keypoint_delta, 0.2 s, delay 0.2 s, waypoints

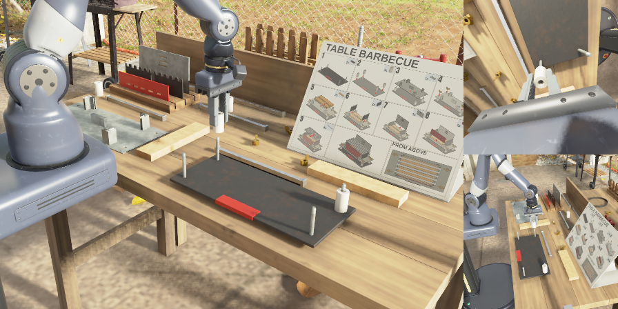R -23 452 1085, 0 100 0, -64 0 -76, 24. Base. Camera 582, 1 45 89, 100 -2 0

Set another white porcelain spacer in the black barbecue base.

R499510502486500481517500519 B500501500
